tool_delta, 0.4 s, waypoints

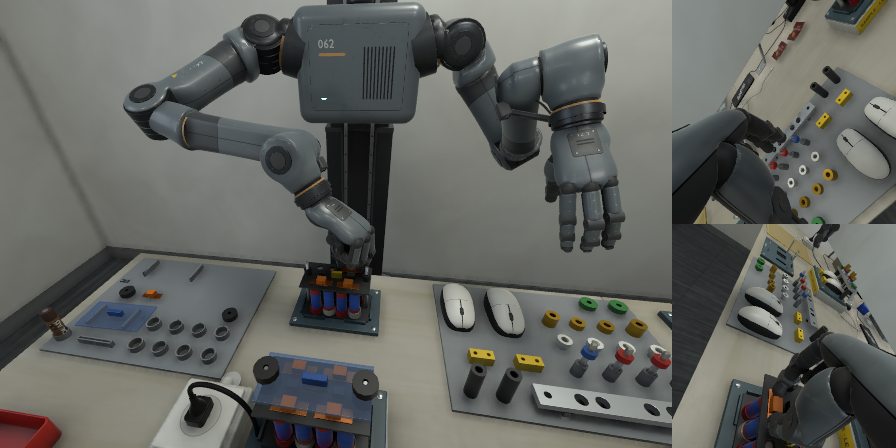R 21 350 432, 1 100 1, 87 0 -49, 8, tips 16 29 124, 25 63 125, 6 44 66, -13 42 59. L 355 244 410, 28 96 10, 21 -16 96, 96, tips 17 13 122, 29 -106 123, 6 -107 125, -18 -107 121. Base. Camera 1190, -1 52 85, 100 2 0

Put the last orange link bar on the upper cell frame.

R488476458500500500501t500501500i500500500m500500506r500499505 L500500500 B500500501
